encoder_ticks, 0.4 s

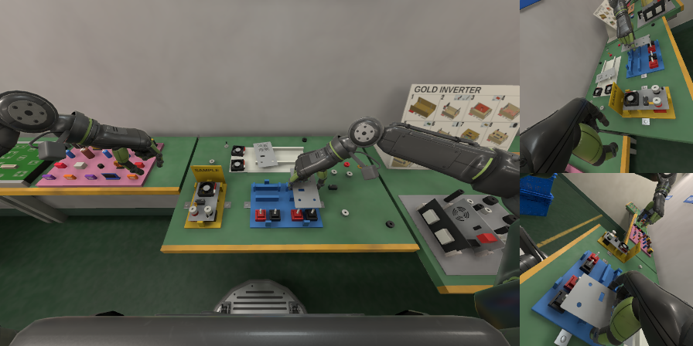R joints 83 55 -88 109 110 -59 -44, 411 -138 63, 1 0 -100, -2 100 0, 47, tips 15 4 124, 15 88 125, 6 43 72, -9 40 65, -22 40 58. L joints 81 81 -71 112 108 -66 -25, 417 303 146, 0 0 -100, -58 82 0, 19, tips 15 -23 124, 15 -71 126, 7 -44 74, -10 -40 66, -21 -39 60. Torso joints 341. Base. Head 0 50. Camera 98 1 501, 64 0 -77, 0 -100 0
2994,2674,1045,3289,3295,1378,1543,47,15,4,124,15,88,125,6,43,72,-9,40,65,-22,40,58,2970,2964,1242,3319,3275,1294,1760,19,15,-23,124,15,-71,126,7,-44,74,-10,-40,66,-21,-39,60,341,0,0,2048,2047,2617

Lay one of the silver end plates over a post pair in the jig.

2984,2701,1032,3359,3255,1412,1595,44,15,6,124,15,87,125,6,43,72,-10,40,65,-22,40,58,2972,2963,1243,3318,3275,1293,1761,20,15,-22,125,15,-71,126,7,-44,74,-10,-40,66,-22,-39,59,340,0,0,2048,2047,2617
